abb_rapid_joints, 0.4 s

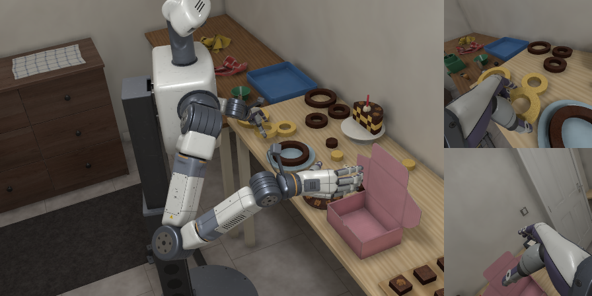R joints -28 29 53 138 -106 46 -125, 413 -391 414, 70 66 -28, 71 -67 20, 96, tips 15 -12 123, 21 106 124, 4 106 125, -13 107 122, -28 104 102. L joints -31 36 -12 131 -22 -78 120, 350 345 74, 46 -10 -88, -26 -97 -2, 60, tips 15 4 124, 15 -98 125, 7 -44 67, -10 -40 59, -21 -40 54. Torso joints 847. Base. Camera 37 -1410 1271, 6 81 -59, 99 -13 -9
T_ROB_R: MoveAbsJ [-27.7,29.2,52.5,137.9,-106.4,45.6,-125.3], vmax, fine, tool0;
T_ROB_R: g_MoveTo 96.0;
T_ROB_R: Set_thumb [14.9,-12.0,123.1];
T_ROB_R: Set_index [21.1,105.6,124.2];
T_ROB_R: Set_middle [3.9,106.3,125.3];
T_ROB_R: Set_ring [-12.6,106.7,121.6];
T_ROB_R: Set_little [-28.1,104.4,102.2];
T_ROB_L: MoveAbsJ [-31.4,36.2,-11.6,130.6,-22.4,-78.1,120.1], vmax, fine, tool0;
T_ROB_L: g_MoveTo 60.3;
T_ROB_L: Set_thumb [14.8,4.1,124.4];
T_ROB_L: Set_index [15.3,-98.5,125.5];
T_ROB_L: Set_middle [6.5,-44.0,67.0];
T_ROB_L: Set_ring [-9.7,-40.2,59.1];
T_ROB_L: Set_little [-21.2,-39.7,53.9];
Set_torso [846.7];
Set_base [0.0,0.0,0.0];

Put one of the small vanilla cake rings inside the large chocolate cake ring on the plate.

T_ROB_R: MoveAbsJ [-27.8,29.2,52.6,137.9,-106.4,45.7,-125.3], vmax, fine, tool0;
T_ROB_L: MoveAbsJ [-16.8,25.9,-23.0,128.9,-28.3,-89.8,113.8], vmax, fine, tool0;
T_ROB_L: g_MoveTo 44.0;
T_ROB_L: Set_thumb [15.3,-6.2,125.9];
T_ROB_L: Set_index [15.4,-89.6,127.1];
T_ROB_L: Set_middle [6.6,-44.0,63.0];
T_ROB_L: Set_ring [-9.7,-40.7,57.3];
T_ROB_L: Set_little [-21.3,-41.1,51.1];
Set_base [0.0,0.1,0.0];
